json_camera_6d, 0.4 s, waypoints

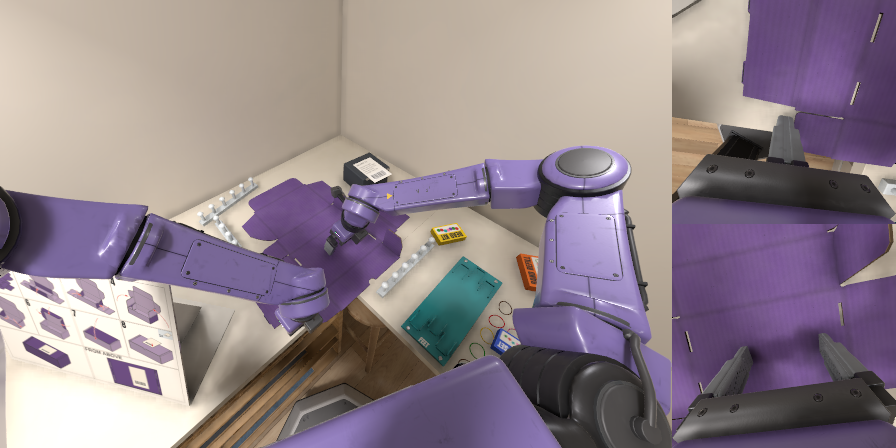R 19 46 707, -19 43 88, 74 -53 42, 93. L -77 218 563, -11 53 84, 74 -51 43, 0. Base. Head -18 50. Camera 591, 0 -64 -77
{"right": {"position": [0.019, 0.046, 0.707], "rotation": [-0.642, -0.736, 0.214, 0.742, -0.525, 0.417], "gripper": 0.093}, "left": {"position": [-0.077, 0.218, 0.563], "rotation": [-0.659, -0.672, 0.339, 0.744, -0.514, 0.428], "gripper": 0.000}, "base": [0.000, 0.000, 0.000], "head": [-0.314, 0.874]}

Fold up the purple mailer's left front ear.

{"right": {"position": [0.019, 0.053, 0.717], "rotation": [-0.641, -0.737, 0.212, 0.742, -0.526, 0.417], "gripper": 0.093}, "left": {"position": [-0.072, 0.218, 0.572], "rotation": [-0.658, -0.672, 0.338, 0.744, -0.514, 0.426], "gripper": 0.000}, "base": [0.000, 0.000, 0.000], "head": [-0.315, 0.875]}
